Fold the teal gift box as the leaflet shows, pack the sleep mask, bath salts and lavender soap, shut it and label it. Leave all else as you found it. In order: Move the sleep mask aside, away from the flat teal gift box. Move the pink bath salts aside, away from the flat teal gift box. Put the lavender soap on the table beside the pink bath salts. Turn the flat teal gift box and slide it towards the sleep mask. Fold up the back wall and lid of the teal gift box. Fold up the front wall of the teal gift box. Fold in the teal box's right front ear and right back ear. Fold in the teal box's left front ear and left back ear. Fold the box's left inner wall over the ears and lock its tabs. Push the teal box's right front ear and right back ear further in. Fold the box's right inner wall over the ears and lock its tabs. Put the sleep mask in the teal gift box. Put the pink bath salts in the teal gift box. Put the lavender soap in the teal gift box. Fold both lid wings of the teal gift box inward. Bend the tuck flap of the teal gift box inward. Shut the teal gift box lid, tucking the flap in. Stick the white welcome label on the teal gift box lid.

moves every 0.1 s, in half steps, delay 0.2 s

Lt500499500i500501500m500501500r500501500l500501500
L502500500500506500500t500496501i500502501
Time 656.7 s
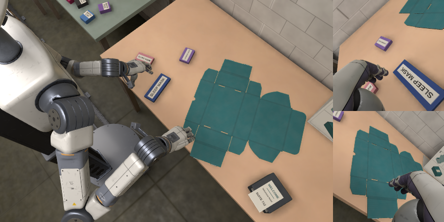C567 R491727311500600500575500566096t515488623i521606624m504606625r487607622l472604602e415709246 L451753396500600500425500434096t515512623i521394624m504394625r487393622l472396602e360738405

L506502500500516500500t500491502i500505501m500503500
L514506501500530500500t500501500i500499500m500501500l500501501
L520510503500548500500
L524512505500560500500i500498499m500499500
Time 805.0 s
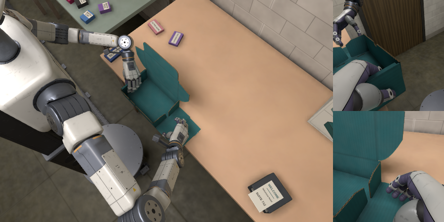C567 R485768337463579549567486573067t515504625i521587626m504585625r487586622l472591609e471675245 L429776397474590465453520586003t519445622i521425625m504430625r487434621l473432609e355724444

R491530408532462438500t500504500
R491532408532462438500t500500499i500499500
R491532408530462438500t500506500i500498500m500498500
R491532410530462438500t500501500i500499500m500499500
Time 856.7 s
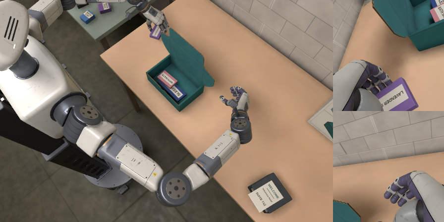C567 R547736364453559565581500559041t515519624i521575625m504575625r487576621l472578609e490693264 L465759470501600501408501540050t516489624i521423625m504423625r487423621l472410609e367699475

L437472414498444500500e428512500
L449476409498438500500e455542489
L481480407500440500500e503544488
L510484403500442500500
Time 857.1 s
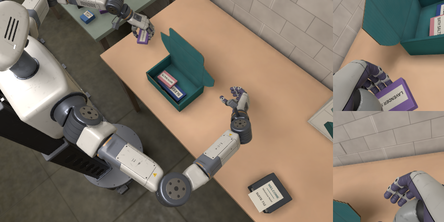C567 R547736364453559565581500559041t515519624i521575625m504575625r487576621l472578609e490693264 L450753456500600501400500509050t514488624i521423625m504423625r488422622l472410609e347696479

L546490399500448500500
L570496400498454500500t501481498
L582500401498458500500
L584500403500460500500e648536435
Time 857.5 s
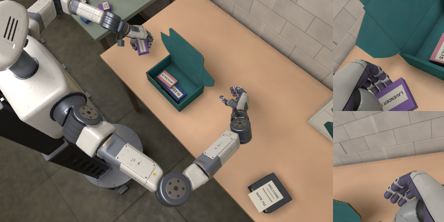C567 R547736364453559565581500559041t515519624i521575625m504575625r487576621l472578609e490693264 L455751435500600500405500468050t514488624i521423625m504423625r488422622l472410609e362708473

L582500399500462500500e648520423
L582500401502462500500e639506416
L582502401502468500500e627504406
L580508401500476500500e610506401
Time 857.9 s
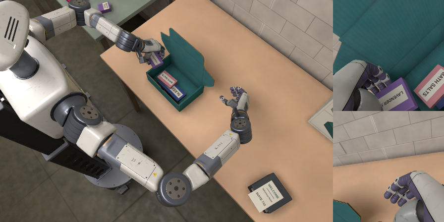C567 R547736364453559565581500559041t515519624i521575625m504575625r487576621l472578609e490693264 L470751419500600500415500447050t514488624i521423625m504423625r488422622l472410609e383713464

L580514401500486500500e596500400
L576518403e587478409
L571526412500498498500e571478414
L558538426e550494423
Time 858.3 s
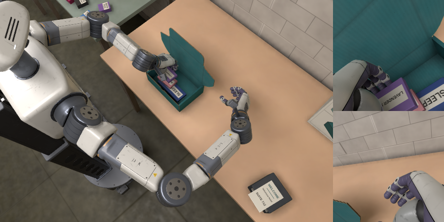C567 R547736364453559565581500559041t515519624i521575625m504575625r487576621l472578609e490693264 L486753399500600500424500435050t514488624i521423625m504423625r488422622l472410609e406714445

L539556452e525514440
L525572475
L510572493
L502566500e487538481
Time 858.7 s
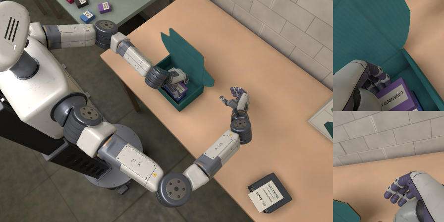C567 R547736364453559565581500559041t515519624i521575625m504575625r487576621l472578609e490693264 L496761386500600500425500434050t514488624i521423625m504423625r488422622l472410609e417712429

L500544500
L500528500
hold
hold
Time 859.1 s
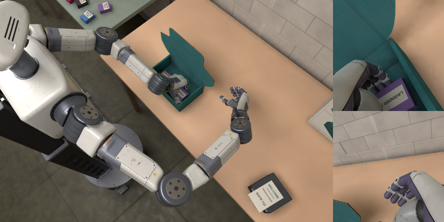C567 R547736364453559565581500559041t515519624i521575625m504575625r487576621l472578609e490693264 L497773386500600500424500434050t514488624i521423625m504423625r488422622l472410609e415718425

L500500500
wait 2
L500502500t501489499i500506499m500503499r500501500
Lt500498500i500501500m500501500
Lt500502500i500498500m500498500r500498500l500498499
Lt500503500i500496500m500496500r500496500l500496499
Lt500507500i500490500m500490500r500491500l500493497
Lt500510500i500487500m500488500r500488500l500492497
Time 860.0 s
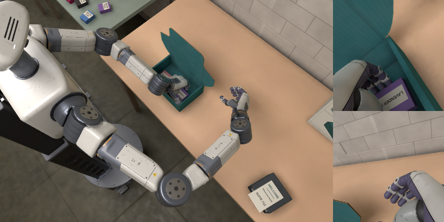C567 R547736364453559565581500559041t515519624i521575625m504575625r487576621l472578609e490693264 L497774386500600500424500434053t515490624i521422625m504422625r488422622l472410609e415719425

Lt500505500i500491500m500492500r500491500l500497499
Ll500503501
L500496500t501495500i500502500m500502500r500503500l500508503
L500486500t501482500i500509500m500506499
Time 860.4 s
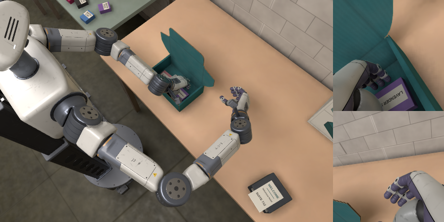C567 R547736364453559565581500559041t515519624i521575625m504575625r487576621l472578609e490693264 L497774386500600500424500434074t515499624i521410626m504410625r488410622l472402606e415719425

L498464500t500494500i500503500m500502500
L498438498t501481498i499510499m500507499
L492420504t500506500i500498500m500499501
L481412513502502496500m500499500e500464542
